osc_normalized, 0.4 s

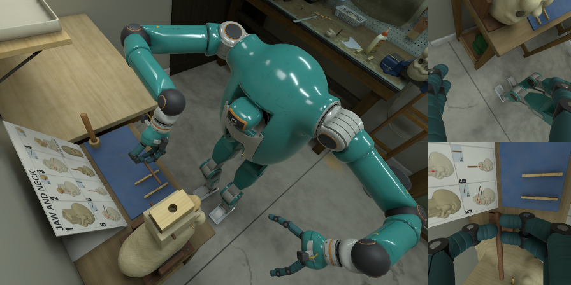R 486 -79 973, 42 1 -91, -91 -1 -42, 1, tips 0 -11 130, 12 8 131, -12 8 131. L 317 361 966, 26 -53 -80, -54 -77 33, 126, tips 0 75 145, 12 -74 147, -12 -74 147. Base. Camera 639 260 1620, -49 -34 -80, -75 63 20

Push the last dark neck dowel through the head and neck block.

[0.009, 0.221, 0.157, -0.004, -0.081, 0.006, 1.00, 0.000, 0.000, 0.000, 0.000, 0.000, 0.000, 0.000, 0.000, 0.000, 0.000, 0.000, 0.000, 0.000, 0.000, 0.000, -1.00, 0.000, 0.000, 0.000, 0.000, 0.000, 0.000, 0.000, 0.000, 0.000, 0.000, 0.000, 0.000]
